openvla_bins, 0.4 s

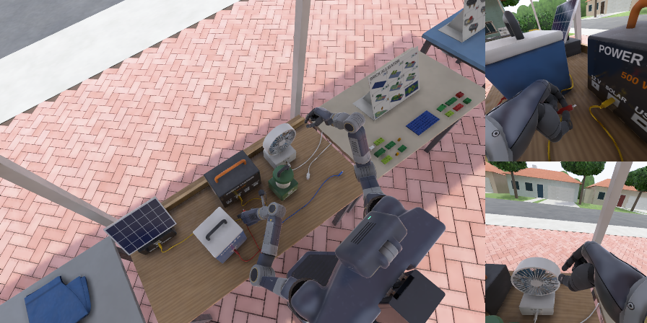R 314 -184 1278, -48 38 79, -29 -92 27, 0, tips 15 35 125, 16 58 125, 6 43 74, -10 40 66, -22 39 60. L 11 280 1432, -20 11 97, 91 -35 23, 0, tips 16 -35 106, 19 -56 108, 6 -46 63, -10 -43 56, -22 -42 50. Base. Camera 1426, -13 -48 -87

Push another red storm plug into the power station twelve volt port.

128 128 128 128 128 128 2 128 128 128 128 128 128 128 128 128 128 128 128 128 128 128 113 122 142 124 121 116 2 128 129 130 128 127 129 128 128 128 128 128 128 128 128 128 128 128 128
